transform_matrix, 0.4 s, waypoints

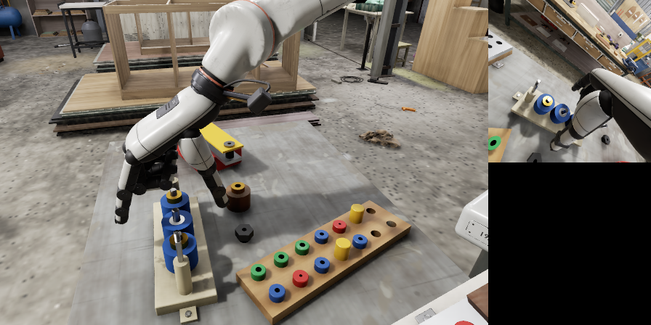R 681 -347 949, 0 0 -100, 94 -34 0, 99, tips 21 -15 175, 22 148 176, 9 62 106, -14 57 94, -31 56 85. Base. Camera 815 68 1284, -48 -71 -52, -83 56 -1
matrix: 0.340 0.940 -0.003 0.681 0.940 -0.340 -0.004 -0.347 -0.005 -0.002 -1.000 0.949; gripper: 0.099; thumb: 0.021 -0.015 0.175; index: 0.022 0.148 0.176; middle: 0.009 0.062 0.106; ring: -0.014 0.057 0.094; little: -0.031 0.056 0.085
base: 0.000 0.000 0.000

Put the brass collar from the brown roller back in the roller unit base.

matrix: 0.329 0.944 -0.001 0.635 0.944 -0.329 -0.006 -0.362 -0.006 0.001 -1.000 0.973; gripper: 0.068; thumb: 0.022 0.006 0.177; index: 0.022 0.122 0.178; middle: 0.009 0.063 0.106; little: -0.030 0.056 0.085
